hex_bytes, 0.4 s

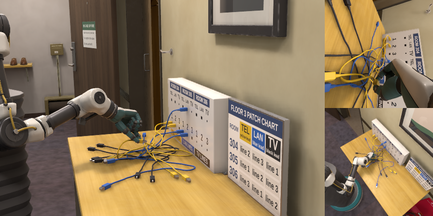R -98 418 1565, 60 78 -19, 33 -2 94, 1, tips 15 36 124, 17 59 125, 7 45 63, -10 43 56, -22 42 51. Base. Camera 496, 0 19 98, 100 2 0

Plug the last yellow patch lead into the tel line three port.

8D2B8C76C5BE80154DFFF800800800800800800800800800800800800800800800800800800
